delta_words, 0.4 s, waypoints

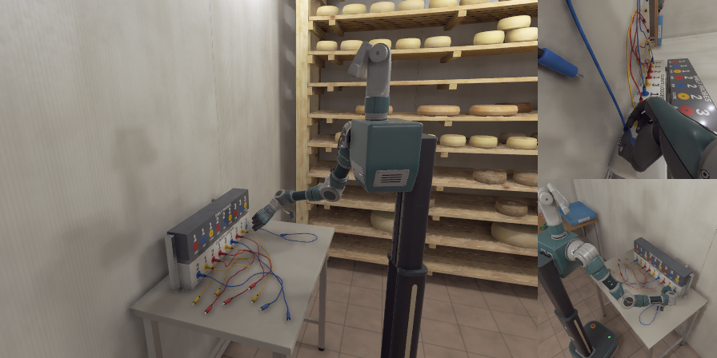R -91 700 1542, -65 72 23, -33 1 -95, 2, tips 17 34 106, 19 58 108, 7 45 65, -10 43 57, -21 41 52. Base. Camera 733, -1 27 96, 100 2 0

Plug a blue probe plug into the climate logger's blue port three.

R left 12 away 6 cw 1 tipright 1 close 2t500502499i501497498m500500500r500500500l500500500 B500500500
